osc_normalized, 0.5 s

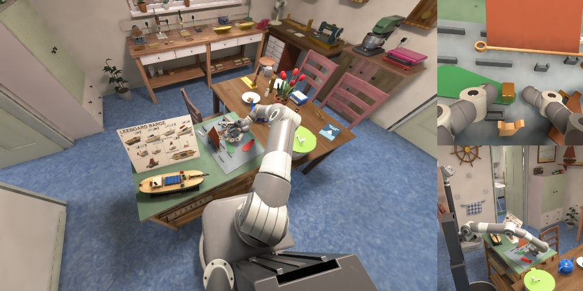R 637 -60 39, -22 79 -57, 94 32 8, 29, tips 0 -27 176, 30 124 158, 0 25 178, -30 124 157. Camera 11 142 869, 56 -11 -82, -20 -98 0

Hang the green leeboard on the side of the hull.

[-0.001, 0.003, -0.008, 0.000, 0.000, 0.000, 0.76, 0.000, 0.028, -0.001, 0.000, 0.000, 0.000, 0.000, -0.030, -0.001, 0.000, 0.000, 0.000]
